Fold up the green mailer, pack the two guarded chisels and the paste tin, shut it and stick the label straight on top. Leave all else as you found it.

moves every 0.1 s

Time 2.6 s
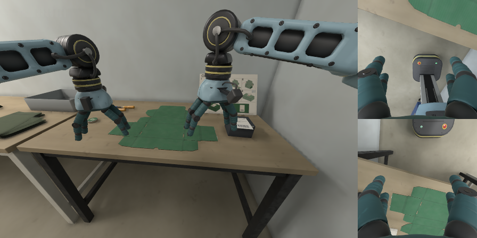C528 R525545325500600500402500480112t519434631i519566631m481566631r481434631e585508280 L443552329500600500598500520112t519566631i519434631m481434631r481566631e415513260 E489528

R500500499 L500499499
R500498499 L500498499
R500495499e499496501 L500495499e501496501
R500489499e499490501 L500490499e500491501
R500483499e500484501 L500484499e500484501
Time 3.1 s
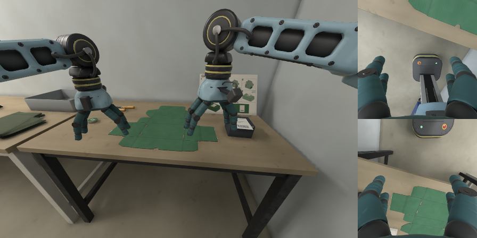C528 R525544325500600500402500480112t519434631i519566631m481566631r481434631e585508280 L443552329500600500598500520112t519566631i519434631m481434631r481566631e415513260 E489528

R500478498e500478501 L500478499e500478501
R500473498e499474501 L500472499e501474501
R500467499e498471500 L500467499e502472501
R500465499e497470500 L500465498e502471501
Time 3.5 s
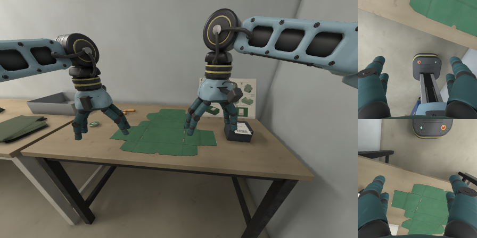C528 R525544325500600500402500480112t519434631i519566631m481566631r481434631e585508280 L443552329500600500598500520112t519566631i519434631m481434631r481566631e415513260 E489528

R500467499e498471501 L500467498e502472501
R500470499e499472501 L500470499e501472501
R500471499e499472501 L500472499e501472502
R500471499e499472501 L500471499e501472502
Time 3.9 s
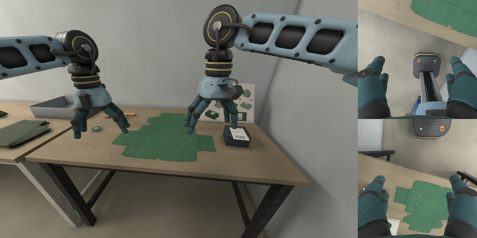C528 R525543325500600500402500480112t519434631i519566631m481566631r481434631e585508280 L443551329500600500598500520112t519566631i519434631m481434631r481566631e415513260 E489528

R500471499e499472501 L500471499e501472501
R500472499e499472501 L500471499e501473501
R500471499e499472501 L500471499e501473501
R500472499e499472501 L500472499e500473501
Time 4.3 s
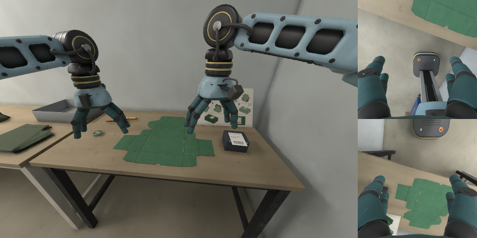C528 R525543325500600500402500480112t519434631i519566631m481566631r481434631e585507280 L443551329500600500598500520112t519566631i519434631m481434631r481566631e415513260 E489528

R500471499e499472501 L500471499e500472501
R500472499e500472501 L500472498e500472501
R500471498e499472501 L500471498e500472501
R500471498e499472501 L500471498e501472501
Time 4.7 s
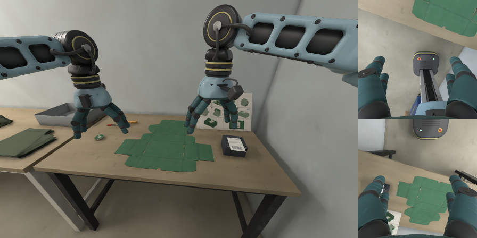C528 R525543325500600500402500480112t519434631i519566631m481566631r481434631e585508280 L443551329500600500598500520112t519566631i519434631m481434631r481566631e415513260 E489528

R500472498e499472501 L500472499e501473501
R500472499e499472501 L500473499e501473502
R500472499e499472501 L500472499e501473502
R500472499e499472501 L500472499e500473502
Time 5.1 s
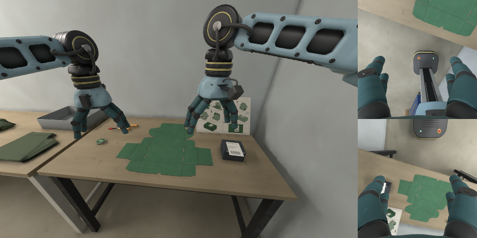C528 R525543325500600500402500480112t519434631i519566631m481566631r481434631e585507280 L443551329500600500598500520112t519566631i519434631m481434631r481566631e415513260 E489528

R500471499e499472501 L500471499e501472501
R500471499e499472501 L500471498e501472501
R500472499e499472501 L500472498e501473501
R500472498e499473501 L501472498e500473501
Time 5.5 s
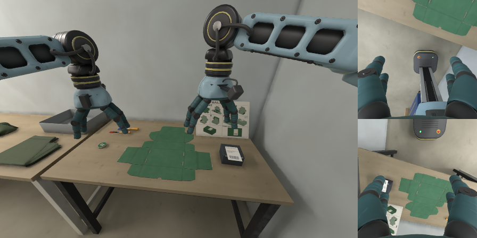C528 R525543325500600500402500480112t519434631i519566631m481566631r481434631e585506280 L443551329500600500598500520112t519566631i519434631m481434631r481566631e415511260 E489528

R500475498e500473501 L500475499e500474502
R500479498e501474501 L500479499e499475501
R501485499e501481501 L500484499e499481501
R501490499e500489502 Le499489501
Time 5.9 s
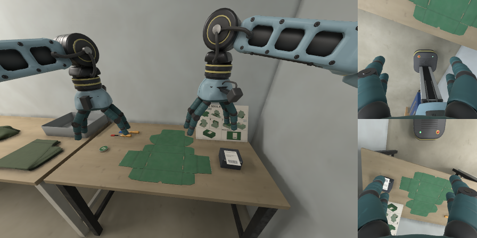C528 R525544324500600500402500480112t519434631i519566631m481566631r481434631e585508280 L443552329500600500598500520112t519566631i519434631m481434631r481566631e415513260 E489528

hold
hold
hold
hold
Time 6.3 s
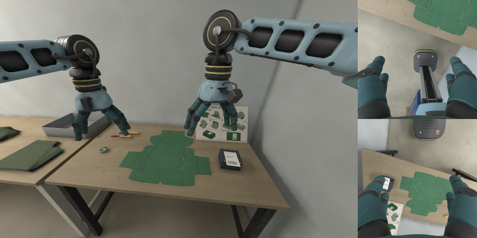C528 R526545325500600500402500480112t519434631i519566631m481566631r481434631e585508280 L443553329500600500598500520112t519566631i519434631m481434631r481566631e415513260 E489528

B501502498
B507508491
B516518479
B526529467
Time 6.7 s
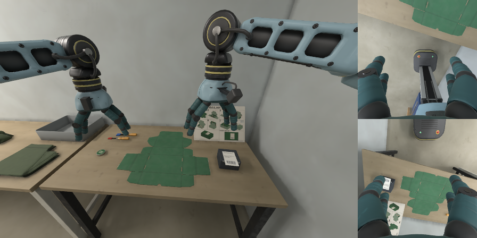C528 R525544325499600500402499480112t519434631i519566631m481566631r481434631e584508282 L443552330499600500598501520112t519566631i519434631m481434631r481566631e414513259 E489528

B534537458
B540543452
B542545449
B542545449
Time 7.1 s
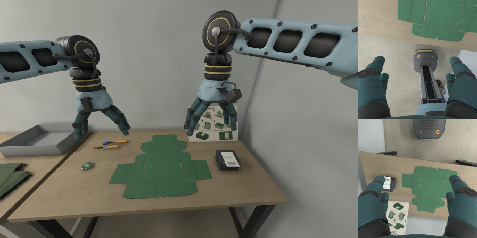C528 R525545325500600500402500480112t519434631i519566631m481566631r481434631e586508280 L443553330500600500598500520112t519566631i519434631m481434631r481566631e415513260 E489528

R503499497 B539541452
B533536458
B525528468
B516518479
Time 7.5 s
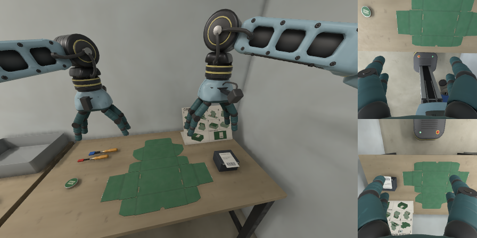C528 R526544324500600500402500480112t519434631i519566631m481566631r481434631e587508279 L444553329500600499598500520112t519566631i519434631m481434631r481566631e417513257 E489528

B507507491
hold
hold
hold
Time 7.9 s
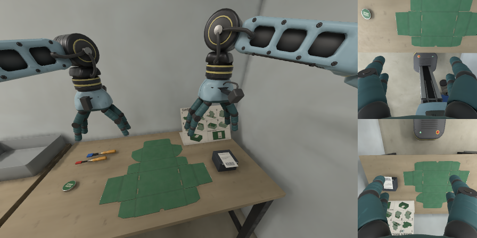C528 R525544324500600500402500480112t519434631i519566631m481566631r481434631e585508280 L443552329500600500598500520112t519566631i519434631m481434631r481566631e414513260 E489528

hold
hold
hold
hold
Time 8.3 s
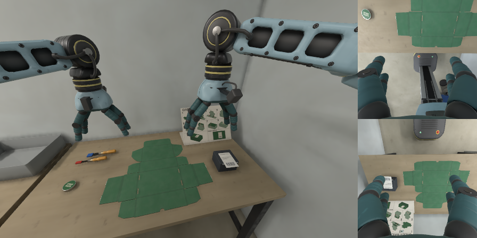C528 R526545325500600500402500480112t519434631i519566631m481566631r481434631e585508280 L443553329500600499598500520112t519566631i519434631m481434631r481566631e415513259 E489528

hold
hold
hold
hold
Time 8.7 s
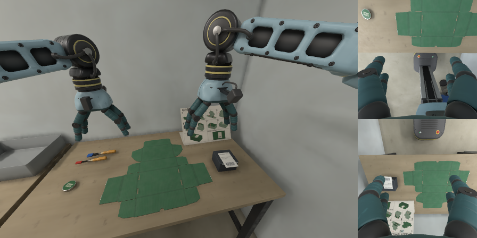C528 R525544325500600500402500480112t519434631i519566631m481566631r481434631e585508280 L443552329500600500598500520112t519566631i519434631m481434631r481566631e414513260 E489528

hold
hold
hold
hold
hold
